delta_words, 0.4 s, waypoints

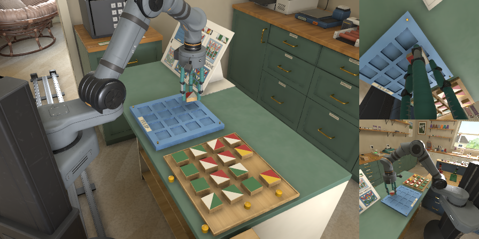R 45 600 1005, 0 100 0, 85 0 52, 54. Base. Camera 671, 0 58 81, 100 0 0

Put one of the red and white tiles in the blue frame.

R left 25 down 9 away 45 ccw 10 close 10 B500500500
